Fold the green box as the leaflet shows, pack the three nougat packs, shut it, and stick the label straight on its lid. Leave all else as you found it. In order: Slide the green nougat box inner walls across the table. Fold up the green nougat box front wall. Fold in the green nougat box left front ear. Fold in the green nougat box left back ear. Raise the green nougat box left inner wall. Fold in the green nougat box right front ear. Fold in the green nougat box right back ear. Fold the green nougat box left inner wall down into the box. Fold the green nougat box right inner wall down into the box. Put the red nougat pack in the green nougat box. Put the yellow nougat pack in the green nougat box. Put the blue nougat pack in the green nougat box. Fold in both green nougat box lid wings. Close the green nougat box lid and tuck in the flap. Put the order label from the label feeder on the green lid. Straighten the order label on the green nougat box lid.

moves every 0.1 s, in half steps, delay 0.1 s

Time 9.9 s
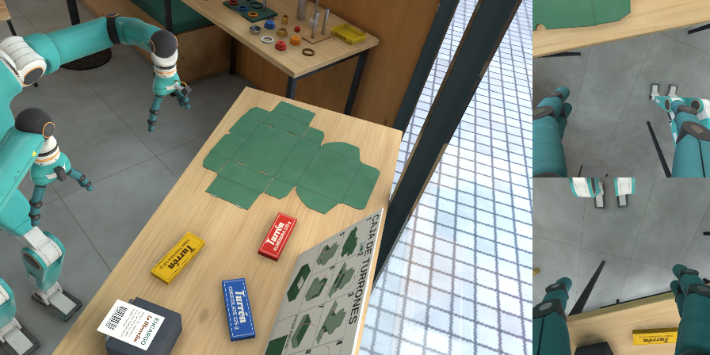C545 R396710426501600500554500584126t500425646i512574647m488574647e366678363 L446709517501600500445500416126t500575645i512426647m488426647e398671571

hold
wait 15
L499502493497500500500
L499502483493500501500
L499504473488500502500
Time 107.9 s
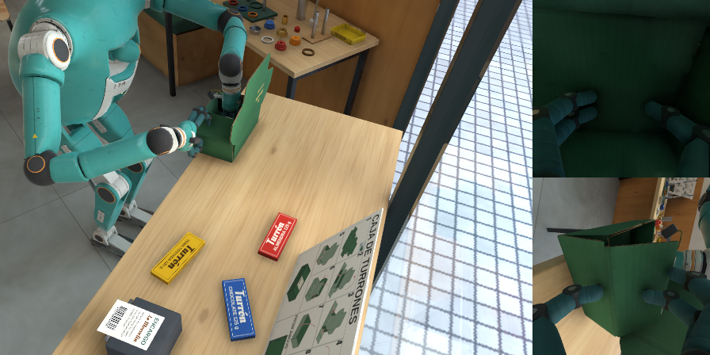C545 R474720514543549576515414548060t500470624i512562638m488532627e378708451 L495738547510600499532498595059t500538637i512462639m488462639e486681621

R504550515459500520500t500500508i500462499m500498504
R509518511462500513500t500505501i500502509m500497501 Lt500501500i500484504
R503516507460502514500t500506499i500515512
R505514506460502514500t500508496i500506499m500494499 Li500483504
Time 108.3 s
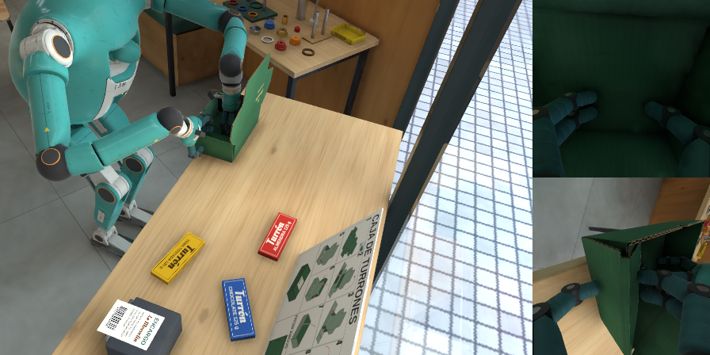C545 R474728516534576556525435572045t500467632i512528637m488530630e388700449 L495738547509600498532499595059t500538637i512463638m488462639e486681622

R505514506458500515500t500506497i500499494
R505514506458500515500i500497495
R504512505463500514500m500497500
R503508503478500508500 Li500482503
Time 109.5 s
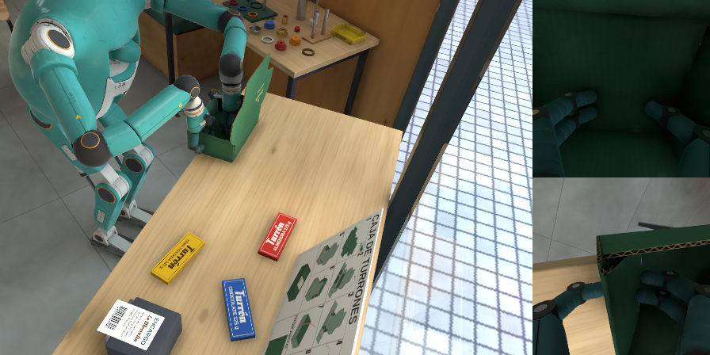C545 R475732516521597513532481593036t500473629i512530633m488523629e411691455 L495738547509600499532498595059t500538637i512463638m488462639e486681622

R502506499474502506500t500507498i500495496m500494499 Li500480503
R502504499478502502500t500507498
R500504497487500500500t500508498i500496498m500495500
R500502497495500497500t500508498i500497499m500495500
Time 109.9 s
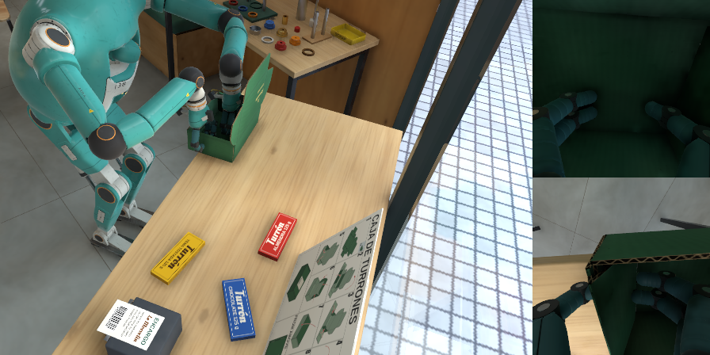C545 R474733515519598494533499594028t500477629i512525629m488519628e418689460 L495738547509600499532498595059t500538637i512463638m488462639e486681622

R500502497497500497500t500509497i500496499m500494499 Li500479504
R502502499497500497500t500509497i500496499m500492498
R502502499499500496500t500509496i500496499m500491496
R500502497499500496500t500510496i500496499m500490496
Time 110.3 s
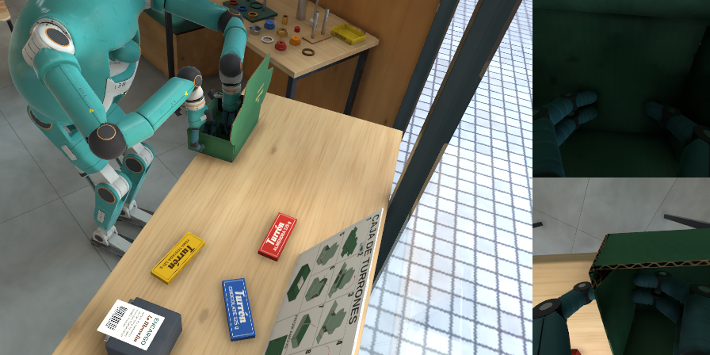C545 R474733515521597492533501594023t500480629i512521628m488518630e418689460 L495738547509600499532498595059t500538637i512462639m488462639e486681622

R500502497499500496500i500496499m500489495
R500500497t500510496i500495499m500488495 Li500478503
R500500497499500496500t500511496i500495499m500487495
R502502496t500511495i500494498m500487494
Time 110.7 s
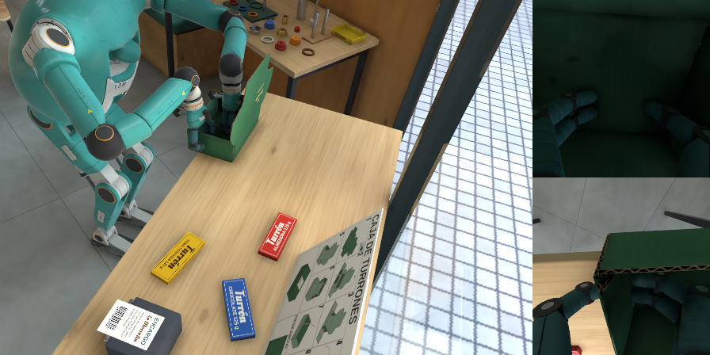C545 R474733514524597492533500594019t500482629i512519628m488517630e417689459 L495738547509600499532498595059t500538637i512462639m488462639e486681622

R501502494499502496500t500512494i500493497m500486493
R501502494499502496500t500512494i500493497m500485493 Lt500502500
R502502496497500497500t500512494i500492497m500485492 Li500477503
R502500496497500497500
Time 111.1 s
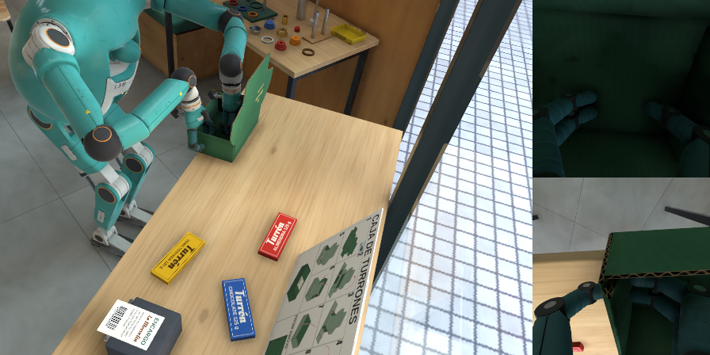C545 R474733514527596491533500594015t500485628i512517628m488516631e416689458 L495738547509600499532498595059t500538637i512462639m488462639e486681622

R501500494499500496500t500512494i500491496m500484491
hold
R501500494t500513493i500490495m500483490 L497496503
R501500494 L493456503
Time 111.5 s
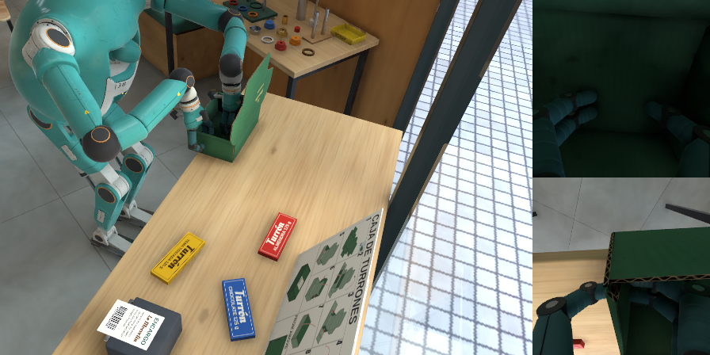C545 R474733513529595490533499594012t500486628i512516628m488515631e415689458 L495738547509600499532498595060t500538637i512461639m488462639e486681622

L491422505e510454500
R497500497t500511495i500490495m500482490 L489402506500498500500i500512498e510444502
L493408513496490511500i500519497
L498420520487478526500i500519497
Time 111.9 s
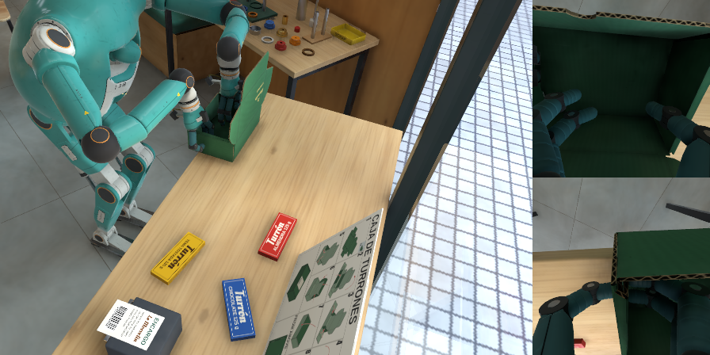C545 R474733512530595490533500594008t500489628i512514628m488513630e415689457 L493722548509600499531498595068t500540637i512447641m488462639e488674621

L501444527482468538500
L504460530478464543500t500499501
L505472529478464546500
L505474529478464546500
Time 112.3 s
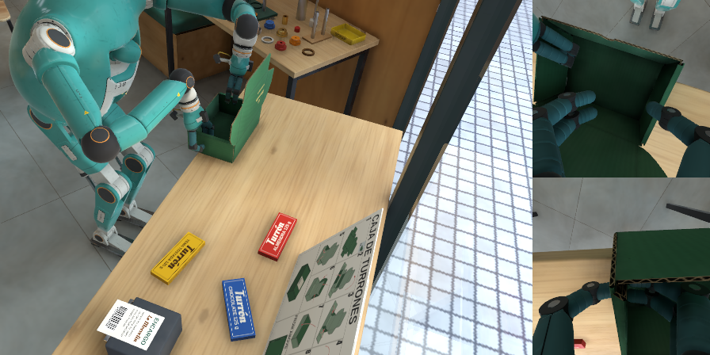C545 R474733512529595490533500594007t500489628i512514628m488512631e415689457 L493710553483597485505516598061t500540638i512461639m488462639e488672631

L505476529479464545500
L504476530478464543500
Rt500510495i500491494m500483489 L503476529478464543500
L503476529477464544500
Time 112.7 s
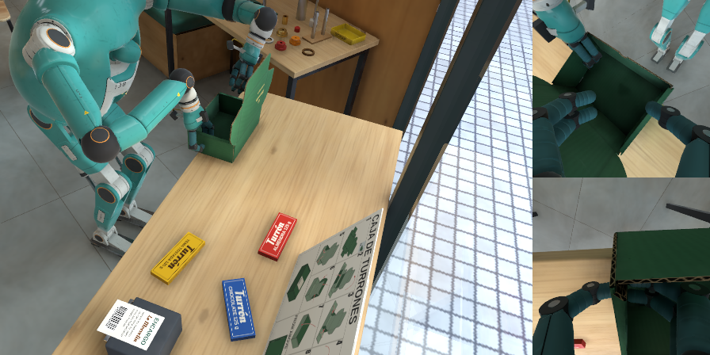C545 R474733512529595490533500594007t500489628i512513628m488512631e415689457 L493705559461584462471528592060t500539638i512461639m488462639e486678643

L502484522484474534500e483518549
L502494512493488516500e492504525
Le498500504
Rt500511496i500490494m500482488
